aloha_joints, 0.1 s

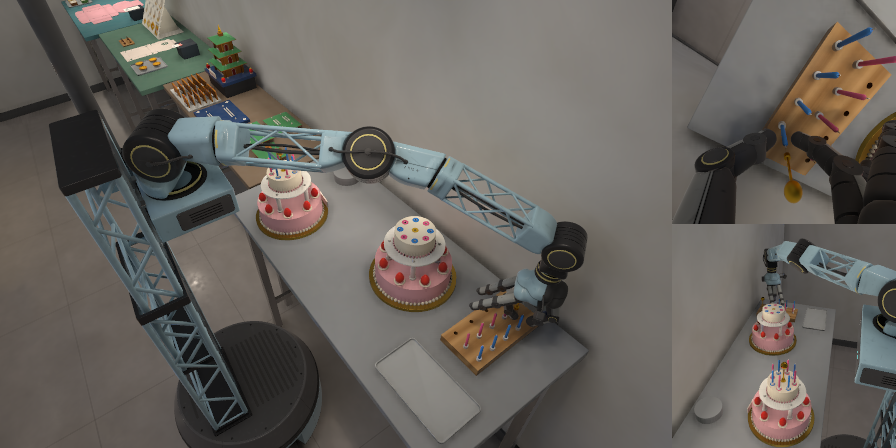R joints 35 89 -45 32 -131 -74 -3, 700 -646 88, -5 7 -100, -57 82 9, 19, tips 0 -22 176, 30 124 158, 0 20 178, -30 118 163. Torso joints 766. Camera 20 -992 1075, 32 65 -69, 86 -50 -8
[0.605, 1.555, -0.782, 0.555, -2.291, -1.291, -0.053, 0.12, 0.000, -0.022, 0.176, 0.030, 0.124, 0.158, 0.000, 0.020, 0.178, -0.030, 0.118, 0.163, 0.766]

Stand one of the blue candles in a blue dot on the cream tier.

[0.604, 1.554, -0.782, 0.555, -2.290, -1.290, -0.054, 0.12, 0.000, -0.022, 0.176, 0.030, 0.125, 0.157, 0.000, 0.020, 0.178, -0.030, 0.123, 0.159, 0.766]
